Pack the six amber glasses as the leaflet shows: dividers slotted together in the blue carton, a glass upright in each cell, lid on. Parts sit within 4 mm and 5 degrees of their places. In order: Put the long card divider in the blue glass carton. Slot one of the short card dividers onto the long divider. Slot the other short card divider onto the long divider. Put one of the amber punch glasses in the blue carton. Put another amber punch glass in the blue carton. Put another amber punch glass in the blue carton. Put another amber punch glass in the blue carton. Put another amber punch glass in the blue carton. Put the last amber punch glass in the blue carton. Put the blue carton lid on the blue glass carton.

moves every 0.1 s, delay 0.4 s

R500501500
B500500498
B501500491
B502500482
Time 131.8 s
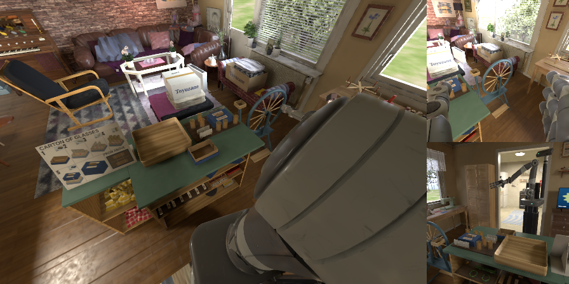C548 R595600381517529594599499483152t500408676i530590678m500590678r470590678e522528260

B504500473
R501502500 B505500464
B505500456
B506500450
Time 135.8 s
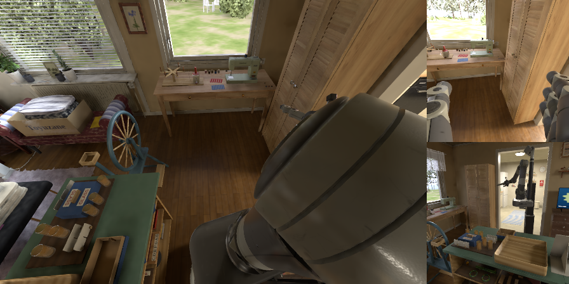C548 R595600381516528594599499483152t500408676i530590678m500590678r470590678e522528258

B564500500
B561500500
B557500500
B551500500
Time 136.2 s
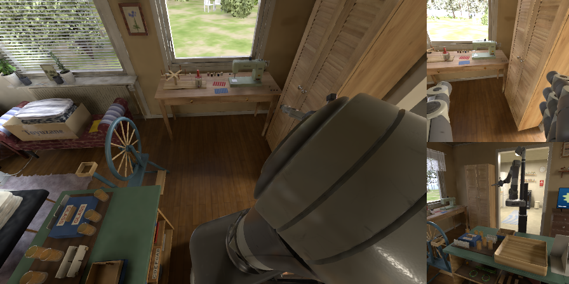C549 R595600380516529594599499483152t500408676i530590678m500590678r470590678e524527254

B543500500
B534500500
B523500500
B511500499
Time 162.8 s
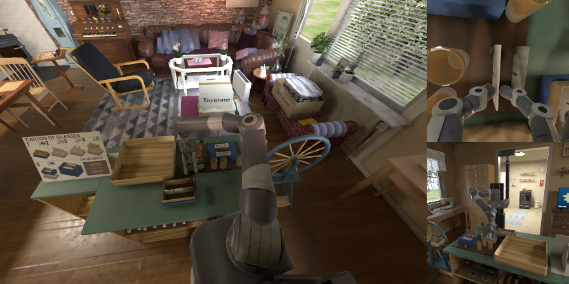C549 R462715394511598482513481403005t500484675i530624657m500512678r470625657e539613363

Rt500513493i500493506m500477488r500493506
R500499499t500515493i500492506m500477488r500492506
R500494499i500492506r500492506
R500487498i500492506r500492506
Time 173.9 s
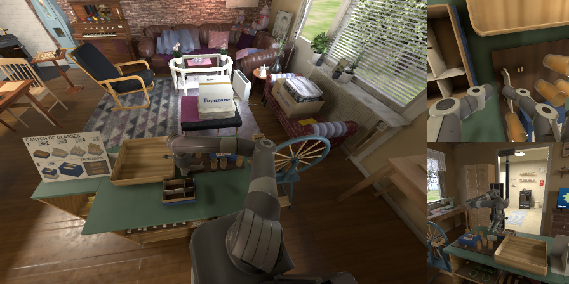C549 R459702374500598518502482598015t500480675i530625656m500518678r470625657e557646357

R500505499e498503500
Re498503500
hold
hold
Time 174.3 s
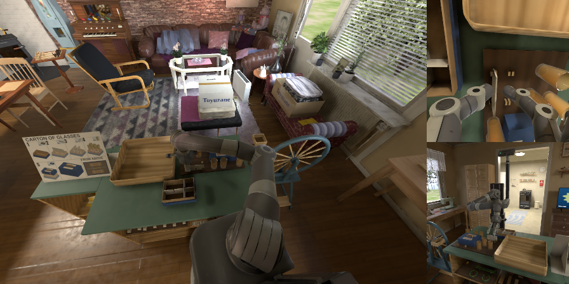C549 R459706381498598518486482597015t500480675i530625656m500518678r470625657e558653354

R500506499e497503500
R500512499e498502500
R500515499e498499501
R500514499e498503500
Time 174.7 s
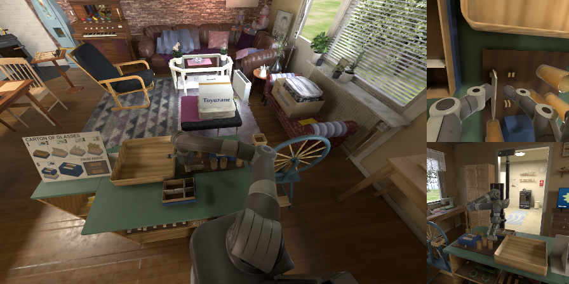C549 R459707382497598518486482597015t500480675i530625656m500518678r470625657e558653354

R500511499e499505499
R500509499e498502500
Re497500501
hold
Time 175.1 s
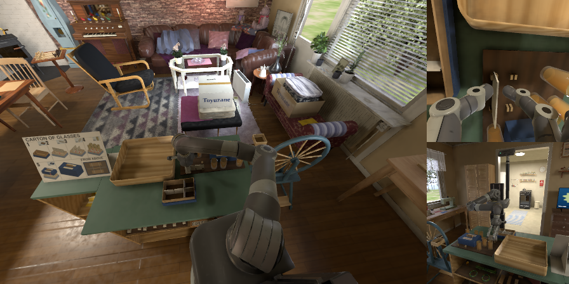C549 R459712382498598518486482597015t500480675i530625656m500518678r470625657e559652354

hold
Rt500503500m500496500
Rt500504500
Rm500495500
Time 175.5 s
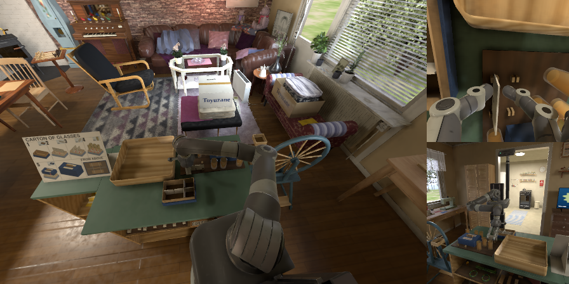C549 R459715382498598518486482597015t500480675i530625656m500518678r470625657e559652354

Rt500504500m500495500
Rt500504500m500495500
Rm500495500
Rt500504500m500495500
Rt500499500m500499499
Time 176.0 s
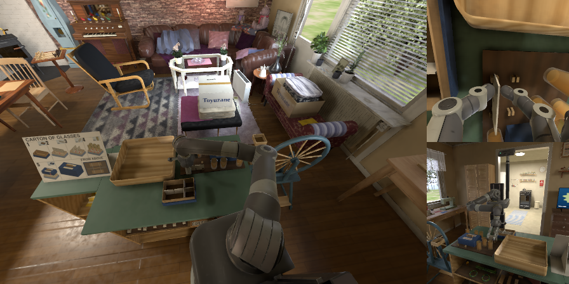C549 R459715382498598518486482597006t500484675i530625656m500513678r470625657e559652354

Rt500505498i500496503m500491496r500497503
Rt500511495i500493506m500482491r500493506
Rt500515493i500493506m500477488r500493506
R500495499i500492506r500492506
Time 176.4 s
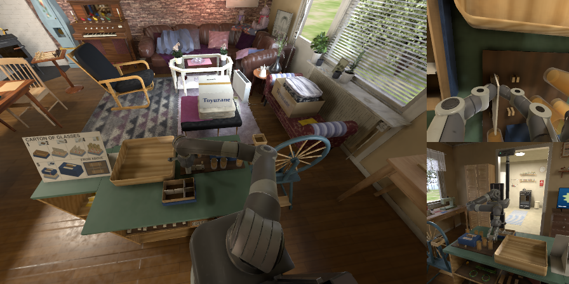C549 R459715382498598518486482597000t500486676i530625656m500510679r470625657e559652354

R500488498t500515494i500492506r500492506
R499479497500499500500i500492506r500492506
R499473496500497500500i500492505r500492505e496483506
R498473492500491500500t500514493i500492505r500492505e498491503
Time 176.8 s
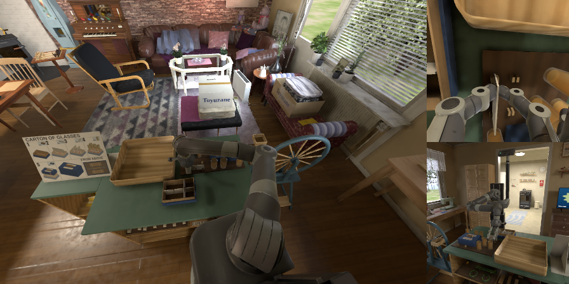C549 R459715382498598518486482597000t500487675i530618662m500508677r470618662e559652354

R497477488499486500500i500492505r500492505
R496483487499484499500i500492505r500492504
R495488485499483499500e496503501
R494491483499483500500
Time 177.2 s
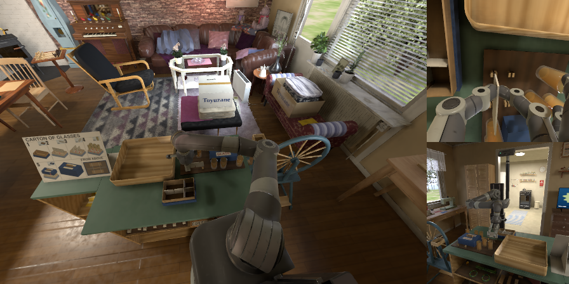C549 R459705381497598518482482597000t500488675i530608669m500508677r470608670e560645356

R494493483499483500500i500498501r500495502
R494494483499482499500
R494496482499482499500e492508501
R494497481499483499500e493512500
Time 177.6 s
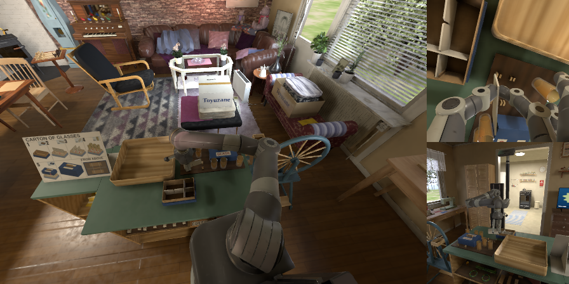C549 R457697375493599515458483589000t500488675i530600675m500508677r470599674e560643356

R494498481499483499500e490509501
R493499481500483499500e491509501
R493500481499483499500e490509501
R493500481499483499500e490508501
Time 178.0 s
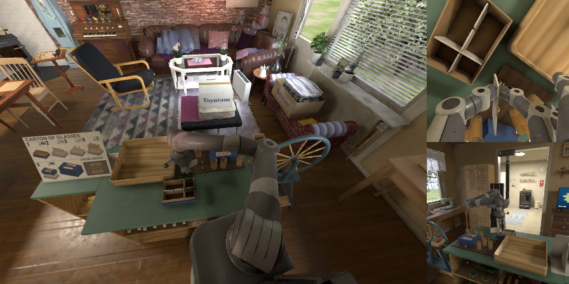C549 R454695367490599512435484574000t500488675i530599675m500508677r470595676e559644356

R493500481500483499500e490508501
R494501481500483499500e489510500
R494501481499483499500e489510500
R493500481499483499500e488509501
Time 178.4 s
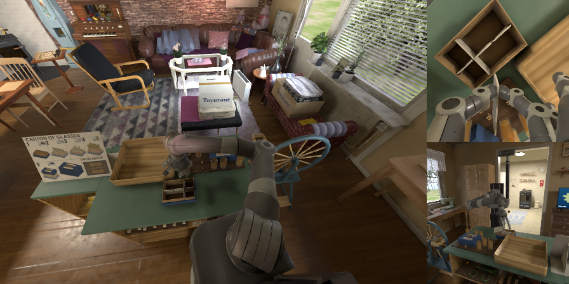C549 R451694359488599508417486554000t500488675i530599675m500508677r470595676e557647357

R493500481500483499500
R493501480500482499500
R494502480500483499500
R493502480500483499500e487510500
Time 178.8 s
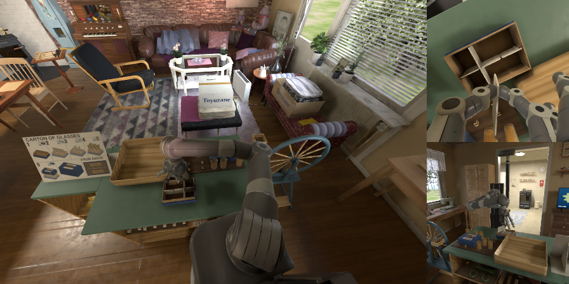C549 R449694351488599504405488530000t500488675i530599675m500508677r470595676e553650357

R492503479500484499500e484512499
R492505478500488499500e484511499
R493508478500492499500e487510499
R495509485500496500500e492510498
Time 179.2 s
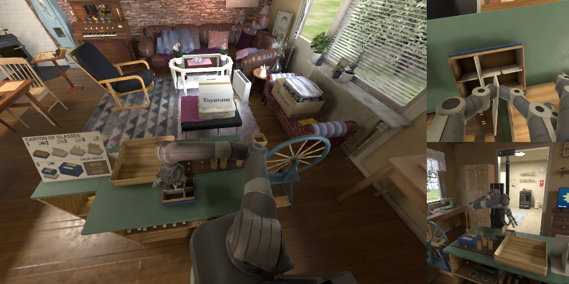C549 R446694342489599501401489503000t500488675i530599675m500508677r470595676e548651358

R498509494
R500506498
R500502499500500500500
hold
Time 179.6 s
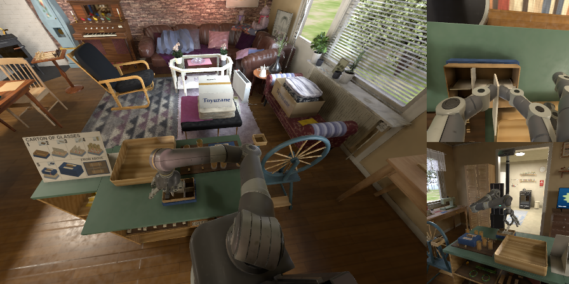C549 R443697333490600499401490486000t500488675i530599675m500508677r470595676e542655358

hold
Re501499500
Re502490503
Re505481506
Re505478506
